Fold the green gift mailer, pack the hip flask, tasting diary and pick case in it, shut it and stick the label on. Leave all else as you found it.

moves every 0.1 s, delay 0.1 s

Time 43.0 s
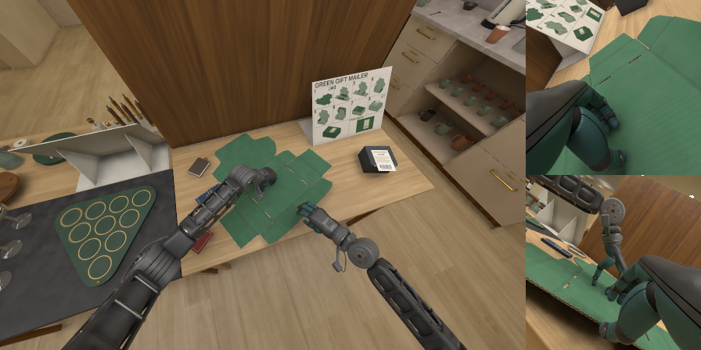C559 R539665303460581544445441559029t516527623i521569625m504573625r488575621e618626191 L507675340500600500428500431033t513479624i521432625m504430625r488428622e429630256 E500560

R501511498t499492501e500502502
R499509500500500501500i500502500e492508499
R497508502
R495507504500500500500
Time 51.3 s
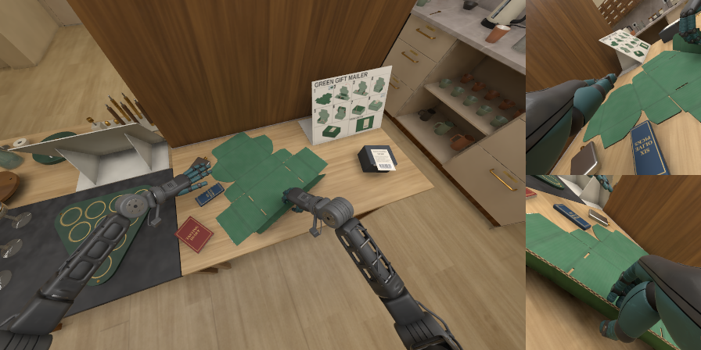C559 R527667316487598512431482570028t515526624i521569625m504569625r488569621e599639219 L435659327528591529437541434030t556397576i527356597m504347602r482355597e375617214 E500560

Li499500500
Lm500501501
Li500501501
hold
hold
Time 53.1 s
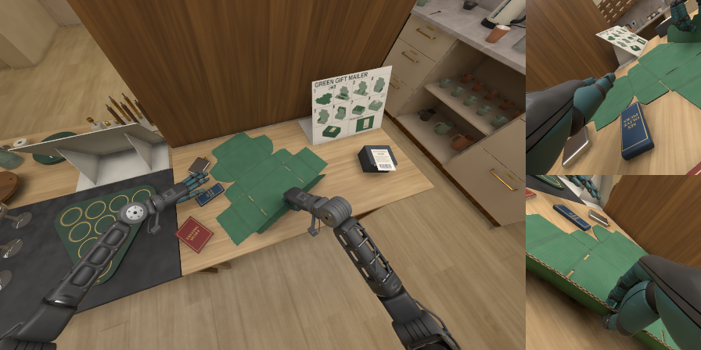C559 R527667316487598512431482570005t515535624i521555626m504555626r488556622e598639219 L430670323528591529437541434029t555396574i527357597m504347602r482355597e378621210 E500560

Rt500503499i500498499m500500499r500494500 L495511497
Rt501507497i499496497m500499498 L495511497
Rt501511496i499495497m500498498r500497500 L497510498
R500498500r500498499e497502500 L500509500
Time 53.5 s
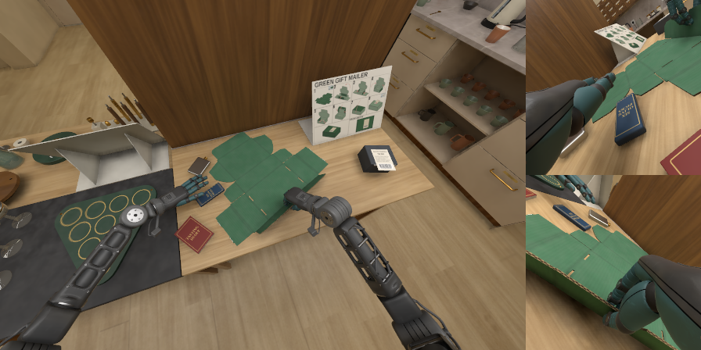C559 R527667316487598512431482570002t515537624i521553625m504553625r488551622e598639219 L428674322528591529437541434029t555396574i527357597m504347602r482355597e379622209 E500560

R500489501499499499500i500494498r500497499 L501508501
R498478503499497499500m500497499 L501507501
R497466505498497498500 L501507501
R496457506498499498500 L501507501
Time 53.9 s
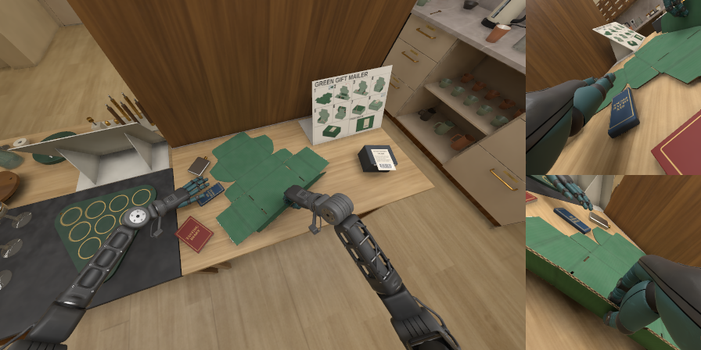C559 R527662317488599512430483569000t515538624i521552625m504552625r487550622e598639222 L429678322528591529437541434029t555396574i527357597m504347602r482355597e381624209 E500560

R493452508498500498500r501497499 L500508501
R491452509497500498500 L500508500
R490453511497500498500 L501507501
R490453512498500498500 L501507501
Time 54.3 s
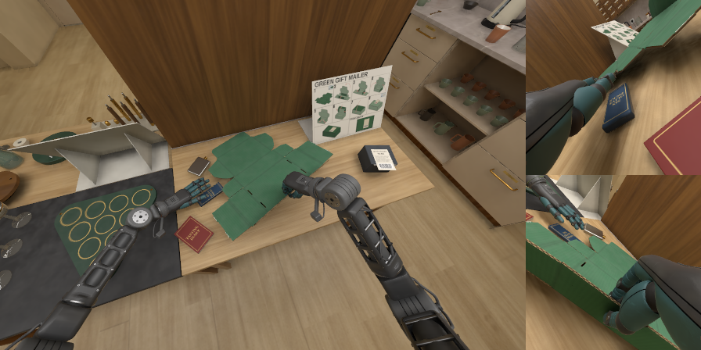C559 R523640320491599507428489569000t515538624i521552625m504552625r488550622e594634240 L429681323528591530437541434029t555396574i527357597m504347602r482355597e383626209 E500560

R489454513498500498500 L501508500
R488455514498501498500e480483539 L502508501
R487455515498501499500 L510507510
R487458515498500499500 L517506517
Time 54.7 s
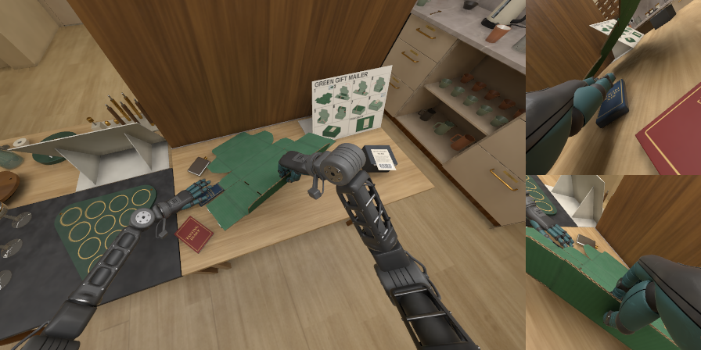C559 R518620325494600504428493570000t515538624i521552625m504552625r488550622e586627257 L430685323528591529437541434029t555396574i527357597m504347602r482355597e385628211 E500560

R493474510 L514503513
R498491504 L506501504
Rt500509497r501496498
hold
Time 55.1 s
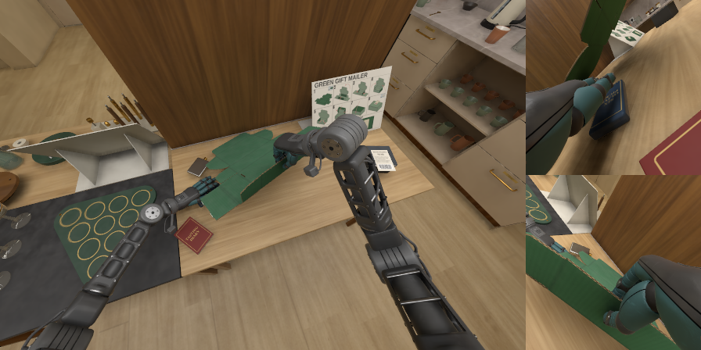C559 R516611329495600503428495569000t515538624i521553625m504552625r488550622e583622262 L435686328528591530437541434029t555396574i527357597m504347602r482355597e388629215 E500560

hold
hold
L500500500
R501500500
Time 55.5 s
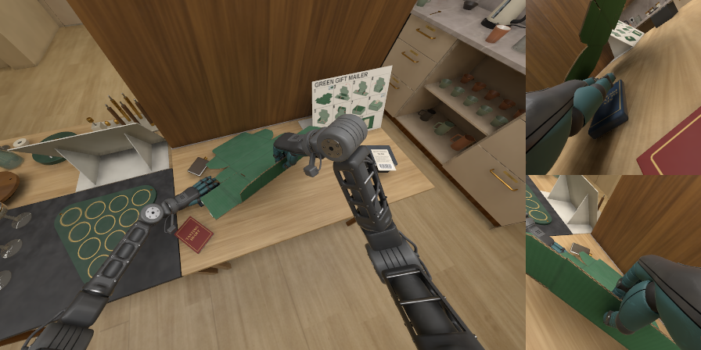C559 R516611329495600503428494569000t515538624i521553625m504552625r488550622e583623262 L435686328528591530437541434029t555396574i527357597m504347602r482355597e388630215 E500560

R501500501 L500499501
hold
hold
hold
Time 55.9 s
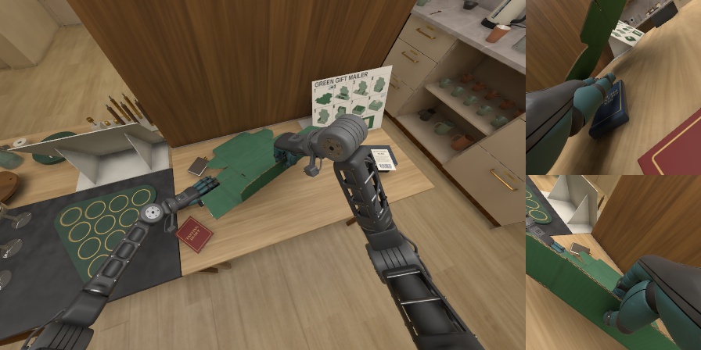C559 R516611329495600503428494569000t515538624i521552625m504552625r488550622e583623262 L435686328528591530437541434029t555396574i527357597m504347602r482355597e388629215 E500560

R493482508500500499500 L510503509
R488466514499500498500 L521505519
R491472512 L526503526
L527502525
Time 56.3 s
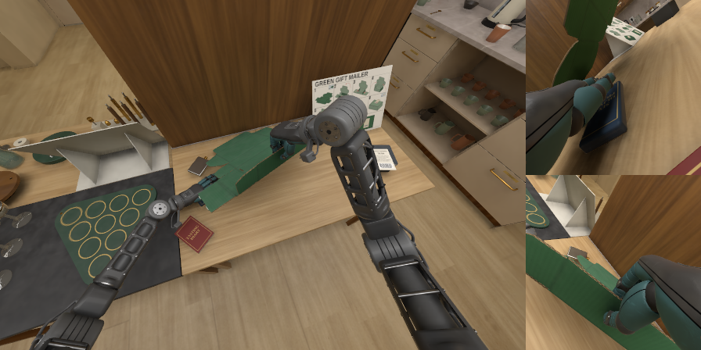C559 R513602332497600502428496569000t515538624i521553625m504552625r488550622e580617268 L440687333528591530437541434029t555396574i527357597m504347602r482355597e391631219 E500560

L527503521
R501503497 L527502522
R507516494501500501500 L526501525500500500500
R513532487502500502500 L525501523
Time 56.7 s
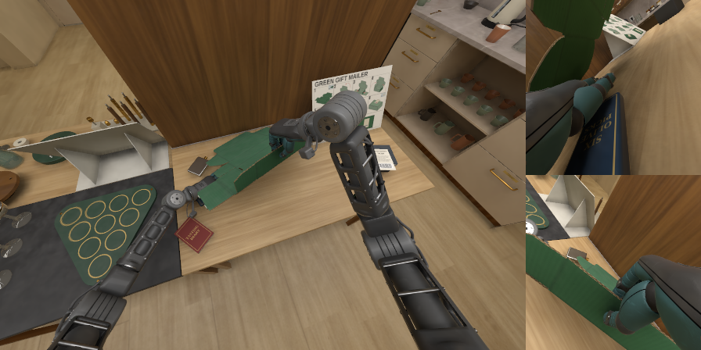C559 R514604331496600502428496569000t515538624i521553625m504552625r488550622e581618267 L453688345528591529437541434029t555396574i527357597m504347602r482355597e401634232 E500560

R515541482 L516502511
R515541482501500501500 L506501502
R513539484502500502500
R511539486
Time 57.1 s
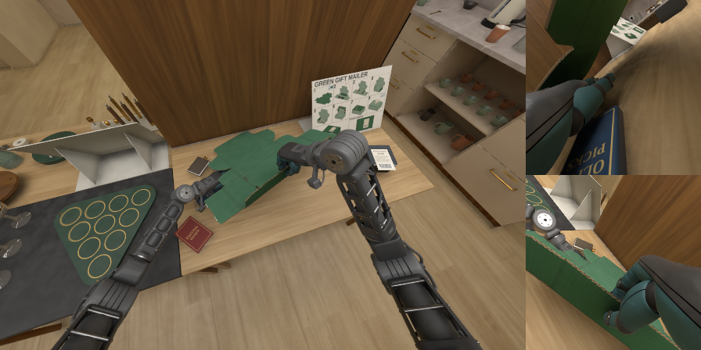C559 R519620325494600505428493569000t515538624i521553625m504552625r488549622e587626256 L457688348528591529437541434029t555396574i527357597m504347602r482355597e404634236 E500560

R511537488501500501500e512517466
R510535489501500501500
R509535490501500501500
R509534491502500501500
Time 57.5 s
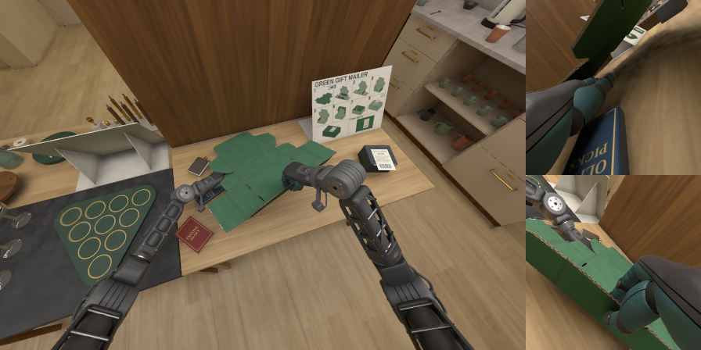C559 R524638320492599507428490569000t515538624i521553625m504552625r488548622e595635238 L457688348528591529437541434029t555396574i527357597m504347602r482355597e404634236 E500560

R508533491502500502500
R507532491
R505530493501500501500
R504528496502500501500
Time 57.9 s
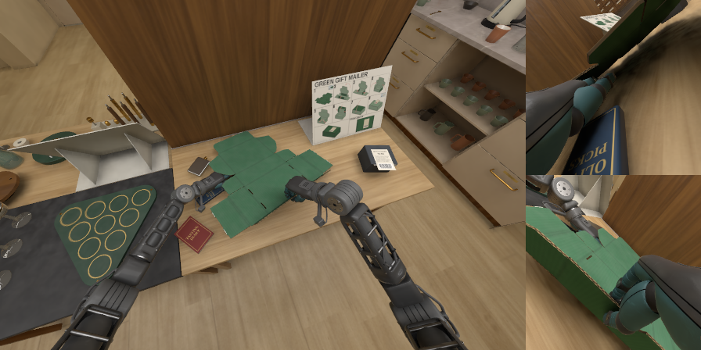C559 R527652316490599509429486569000t515538624i521553625m504551624r488548621e599637227 L457688348528591529437541434029t555396574i527357597m504347602r482355597e404634236 E500560

R503527497
R503526496501500501500
R503523497501500501500
R502520497501500501500t499509497i499495498r500499499
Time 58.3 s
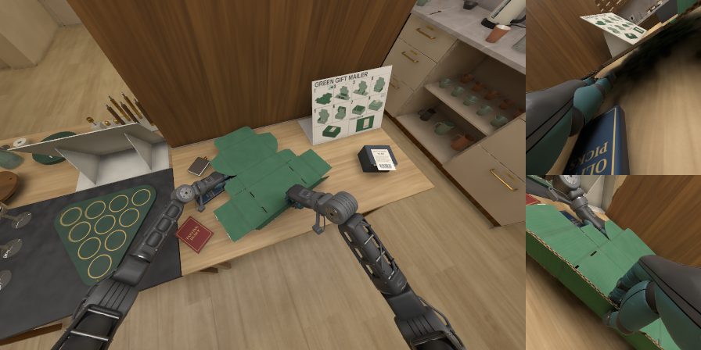C559 R529663315488599511429484568000t515537624i521553625m504551624r488547621e600638220 L457688348528591529437541434029t555396574i527357597m504347602r482355597e404634236 E500560

R501512498
hold
hold
R500501501t499507498i500496499r500501500
R500502500500500500500t500502500i500499500m500499500r500501500
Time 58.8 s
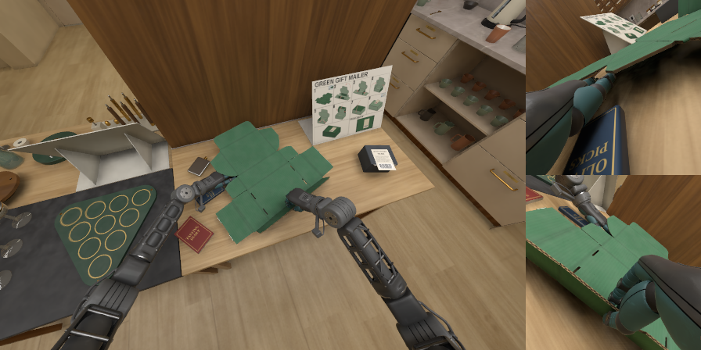C559 R529666314488599512429483568000t515537624i521553625m504551624r488547620e600639219 L457688348528591529437541434029t555396574i527357597m504347602r482355597e404634236 E500560

R500502500t500499500i500501500m500501500
Rt500497500i500503500m500504500r500503500 Li500499499
R500501500t500495500i500505500m500506500r500504500
R500501500t500484499i500517499m500516500r500519501
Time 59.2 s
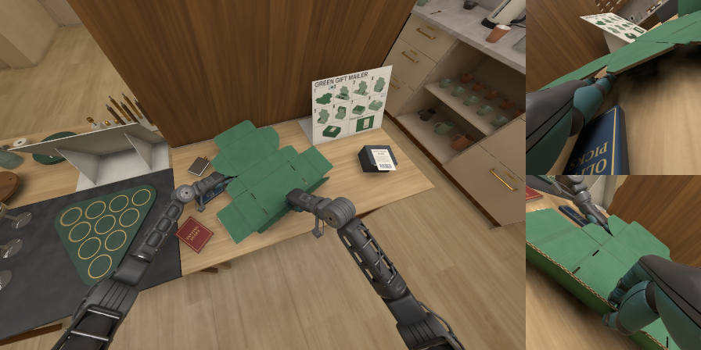C559 R529666315488598512429483568003t515535625i521554625m504552624r488549620e600639218 L457688348528591529437541434029t555396574i527357597m504347602r482355597e404634236 E500560

R500502500t500474500i500528500m500526501r500530501
R500502500t500479500r500526501
R498503502498501499500i500514500m500516500 Li500501501
R497505503497502497500r499508500
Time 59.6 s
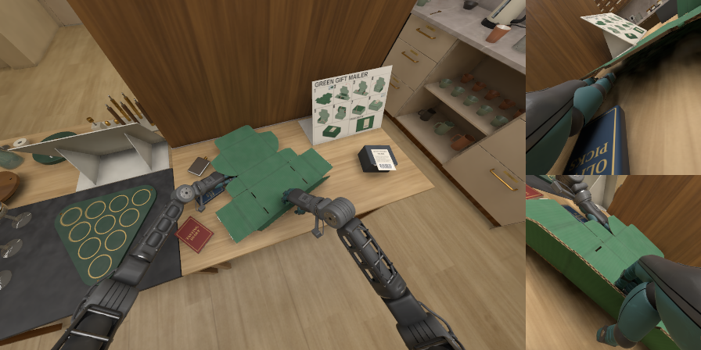C559 R529667315488599512429483568051t515513625i521580625m504577625r488577622e600639218 L457688348528591529437541434029t555396574i527356596m504347602r482355597e404634236 E500560

R496505504497502496500m500504500
R497505504497502496500
R497505504497502497500 L500500500
R496505504497502497500
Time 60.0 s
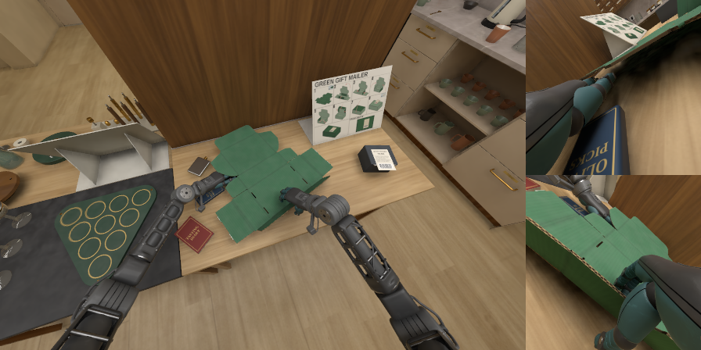C559 R528670316494600507431491571061t515509624i521584625m504584625r487584622e596640223 L457688348528591529437541434029t555396574i527357597m504347602r482355597e404634236 E500560

R496505504496502497500
R497506504496502496500 Lm500500501
R497506504497502497500
R497507503498501498500 Lm500499500
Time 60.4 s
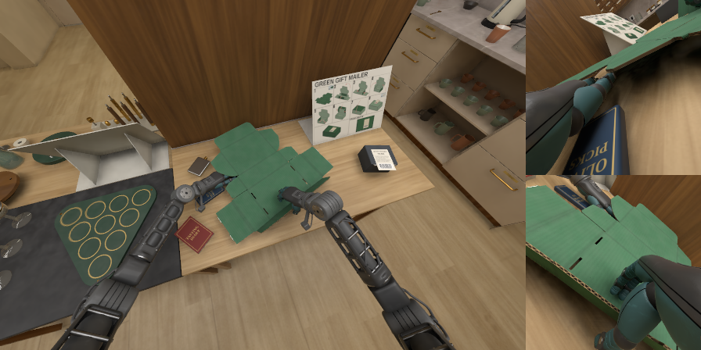C559 R526672317498600502432498574061t515509624i521584625m504584625r487584622e593640226 L457688348528591529437541434029t555396574i527357597m504346602r482355597e404634236 E500560

R498507502
R499509501499500499500t499501500
R500512500 Li500499499m500500499
R500513499i500503501m501503501 Lm500500499
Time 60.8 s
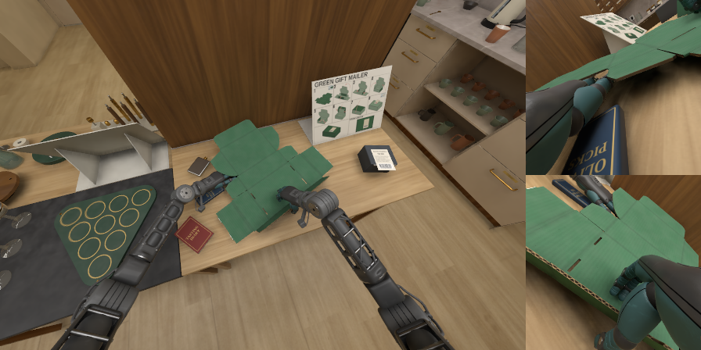C559 R525674318499600501433499574059t515509624i521582625m504582625r487584622e592640227 L457689348528591529437541434029t555396574i527357597m504347603r482355597e404634236 E500560

R501513498i500504501 Lm500500499
Rt500501500i500506501m500505501 Lt501500500m500501500
Lm500501500
Ri500507501m500506502 Lm500496495
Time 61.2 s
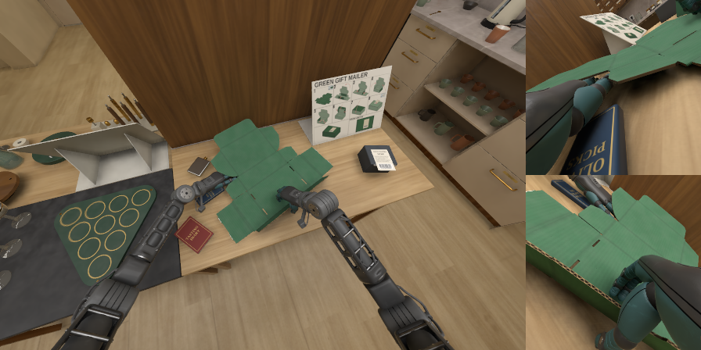C559 R525674319498600502433497574057t515509624i521581625m504582625r487584622e592640226 L457689348528591529437541434027t555396575i527356597m504351607r482355597e404634236 E500560

Ri500508501 L499498502501501501500t502501500
Ri499509501 L498495510504501504500
Rt500499500m500506501 L498491519507502508500t501500499
Ri499508500 L498489524509503510500t501500499
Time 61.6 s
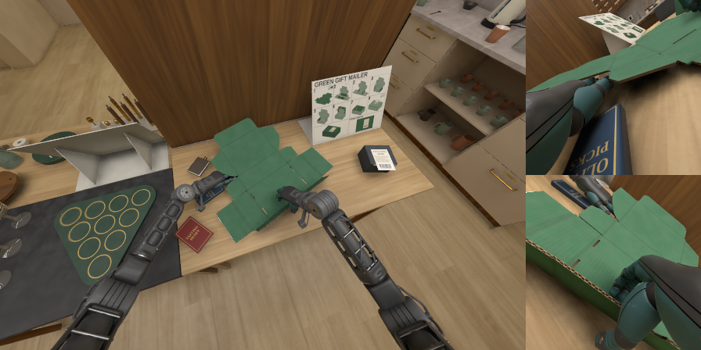C559 R525674319498600503433497574060t515510624i521584626m504585625r487584622e592640226 L457688351524591533434541436028t556397575i527357597m504350607r482355597e405633239 E500560

L497489523509503511500
Rm500500501 L496484518509503510500t499500500
Ri500502500m500499502 L495477514509504509500
Ri500501500m501497502 L497470507507505507500
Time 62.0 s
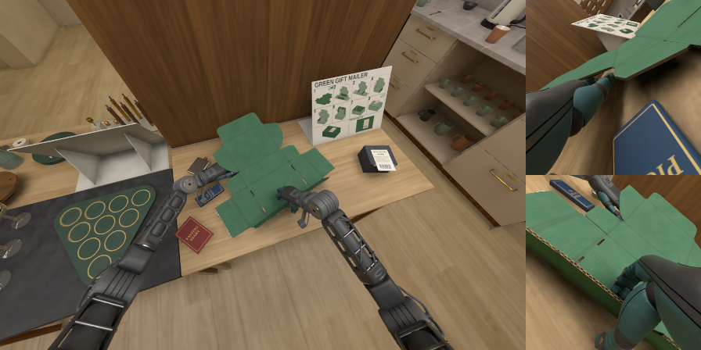C559 R525674319498600503433496574065t515509624i520588626m503589625r487584622e592640226 L455682361513588545425538446028t556396574i527357597m504350606r482355597e406631244 E500560

Ri501500500m501496502 L501465499504505505500
Ri501500500 L506464491
Ri501499500m501496502 L511466485500501500500
Rm501496502 L515469480t502500500
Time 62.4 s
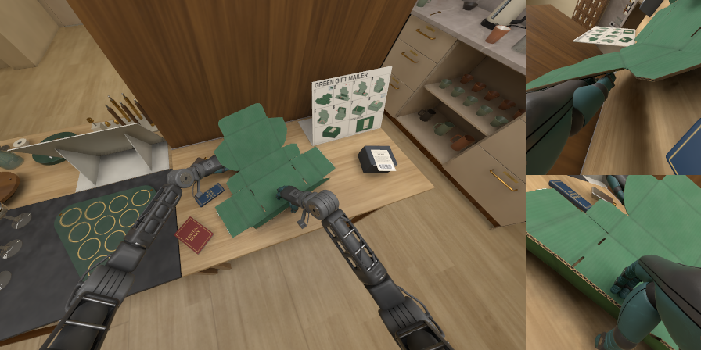C559 R525674320498600504433496574063t515509624i521587626m504587625r487584622e592641226 L456667361510586550420536452029t555397575i527356597m504350606r482355597e400628242 E500560

Rm501495501 L517472477
Ri501499499 L519476475500501499500t501499498
Ri500499499 L521480473
Ri500499500m500496502 L523486471498501498500
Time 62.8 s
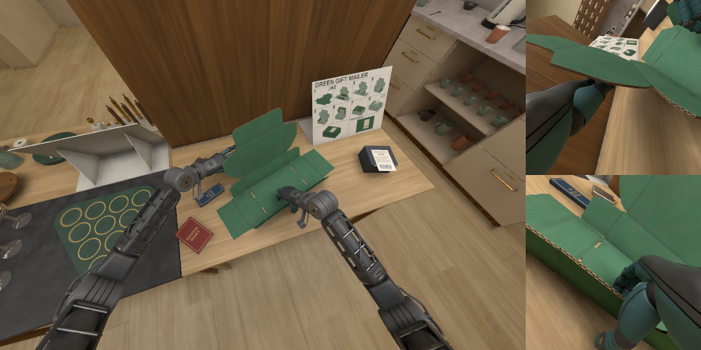C559 R525674319498600503433497574062t515509624i521586625m504586625r487584622e592641226 L463656353511586550420537453028t555397575i527356596m504350606r482355597e398629239 E500560

Rm500496502 L524492469497500497500
L524496469494500495500
L524499469491500494500t503500499
L523502469490500494500
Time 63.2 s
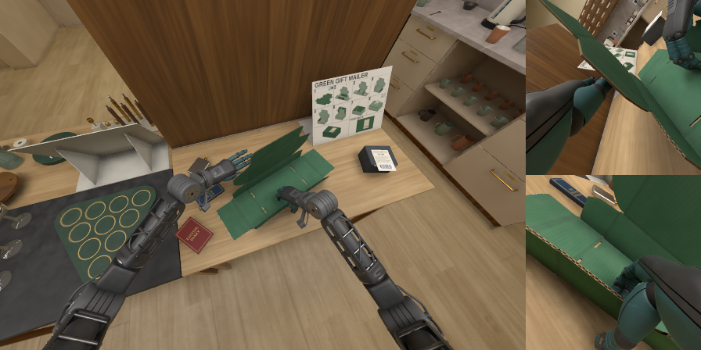C559 R525674319498600503433497574061t515509624i521585625m504585625r487584622e592641226 L474651339516588544422539450027t554395574i527356596m504350606r482355597e399633232 E500560

L523505468490500494500
L523508469491501495500t503501500
L523510469491501495500
L522512470491500495500t502501500
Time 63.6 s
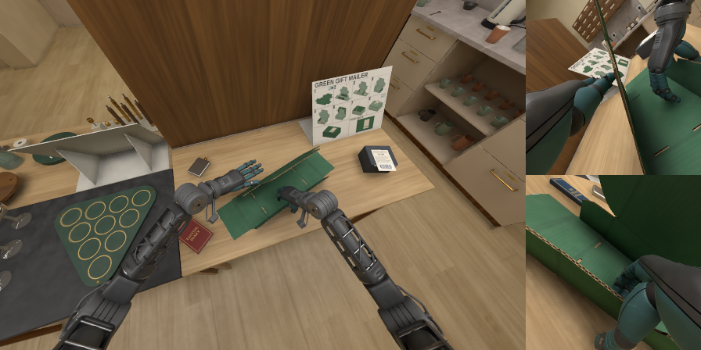C559 R525674319498600503433497574061t515509624i521585625m504585625r487584622e592641226 L483653327522592533425538445027t555395574i527356596m504350606r482355597e401636228 E500560

L521515472492500496500t503501500
L518516475494500499500t502501500
L515514479
Rm500496501 L509508487
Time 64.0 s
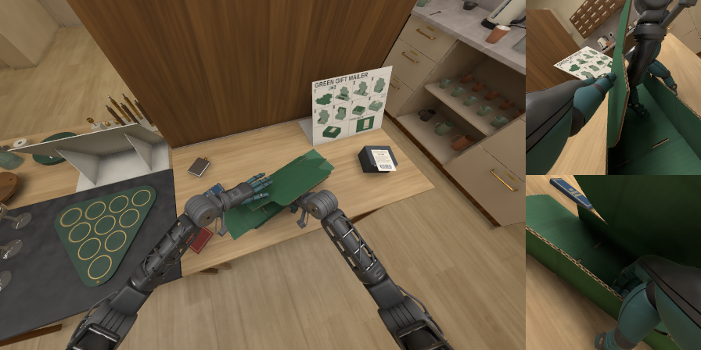C559 R525674319498600503433497574061t515509624i521585625m504585625r487584622e592641226 L492658316527594522427535441028t557396574i527356596m504350606r482355597e405639223 E500560

L503504494t504502501
Lt504502501
Lt506503502
R500501498500500500500
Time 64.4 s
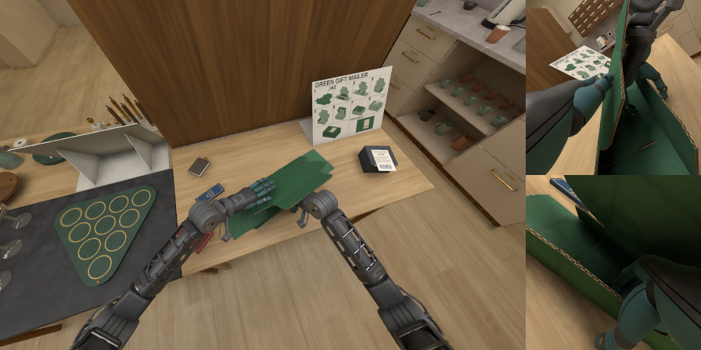C559 R525674319498600503433497574061t515509624i521585625m504584625r487584622e592641226 L494660313528594522428535440026t553394573i527356596m504350606r482355597e406640221 E500560

Lt507504502
R501501498
Rm501500500
Lt507504502
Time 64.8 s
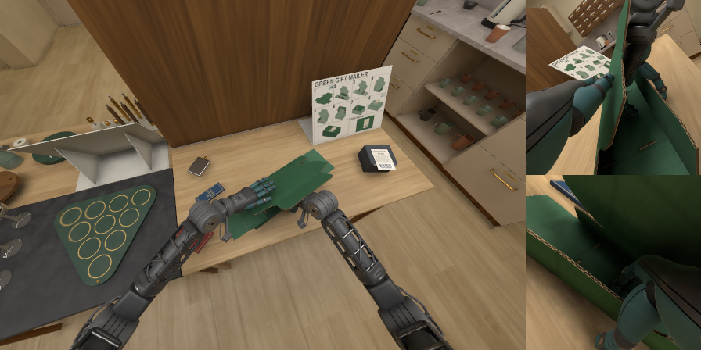C559 R525674319498600504433496574060t515509624i521585625m504582626r487584622e592641226 L494660313528594522428535440027t554395573i527356596m504350606r482355597e406640221 E500560

R500500499500500500500m500501499
Lt506504503
Rm499502500
hold
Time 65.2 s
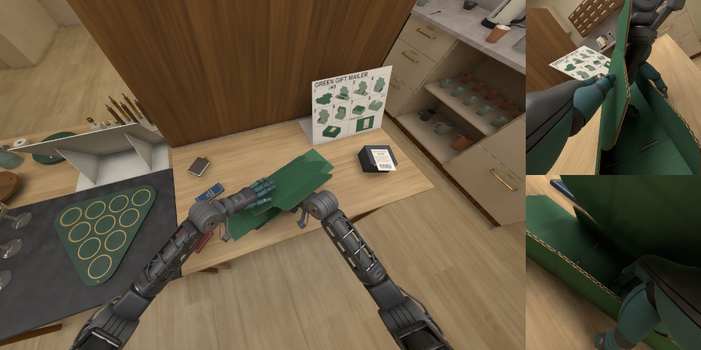C559 R525674319498600503433496574060t515509624i521585625m504582625r487584622e592641226 L494660313528594522428535440028t556396574i527356596m504350606r482355597e406640221 E500560

Rm500502500
Rt500498500i500501500m500504500r500502500 L495499506501501502500
Rm500505500 L485490519504501502500
L476483531507500503500
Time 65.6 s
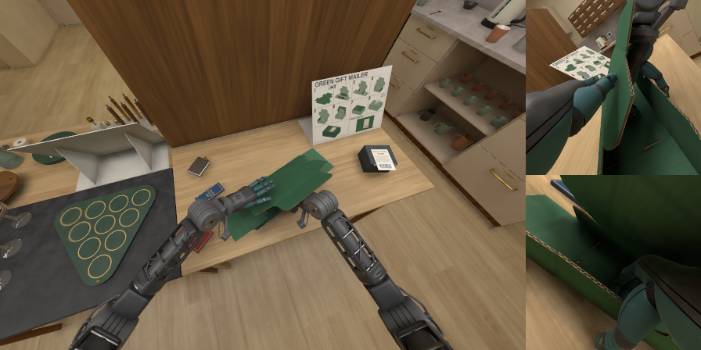C559 R525674319498600503433496574063t515508624i521585625m504586625r487586622e592641226 L492658316527593523427536442030t559398576i527356596m504350606r482355597e404639223 E500560

Rm500501500 L472482536510500505500t501501500
Rm500499500 L472487536511500506500t500500499
L472492536511500507500t499499499
L471496536511501507500t498498499
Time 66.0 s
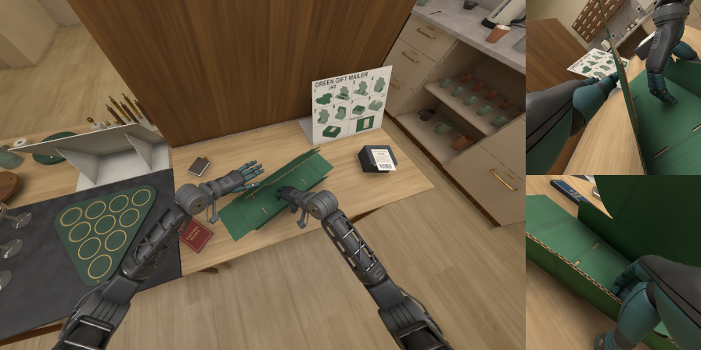C559 R525674319498600503433496574065t515507624i521586625m504587625r487586622e592641226 L479652332520591537424538447030t559398575i527356596m504350606r482355597e399633231 E500560

L470499537511501507500t497498499
L471504536509500506500
L472511534506499505500
L473519532e502494514
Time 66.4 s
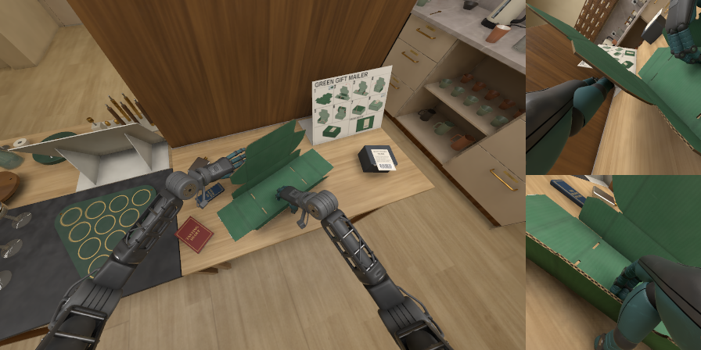C559 R525674319498600503433496574064t515507624i521586625m504587625r487586622e592641226 L466654348512587548420537453028t556396575i527356596m504350606r482355597e396629237 E500560

L475525530e505496514
R500500500499500500500 L474524517500500501500
R501500500497500499500 L468513491
R501497501497500498500 L462504471
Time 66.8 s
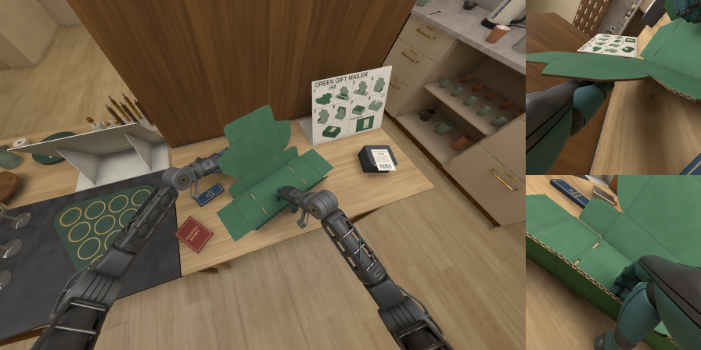C559 R525674319498600502433497574064t515507624i521586625m504587625r487586622e592641226 L456662356511587549420537453028t556396575i527356596m504350606r482355597e397627241 E500560

R500492501 L460500464
R502483504 L461500465498498500500
R508474506 L463499467492496500500
R513470506 L464499468487494499500
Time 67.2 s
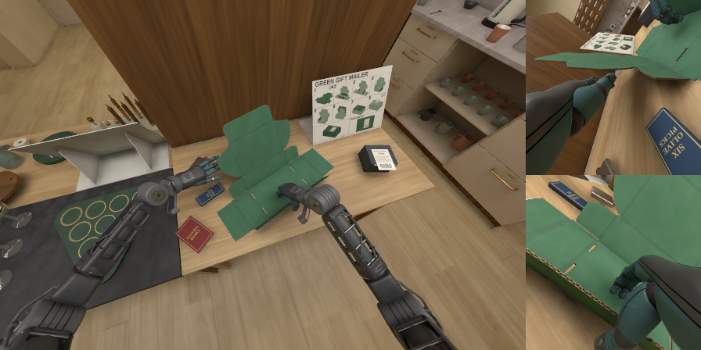C559 R526669321500600500433500574064t515507624i521586625m504587625r487586622e592640230 L439663340510588547421535450028t556396575i527356596m504350606r482355597e383622226 E500560

R514469506 L463499469486493499500
R513469506 L462498471487497500500
R512469506 L461493476490506502500
R501475500501500501500 L461489481492512502500
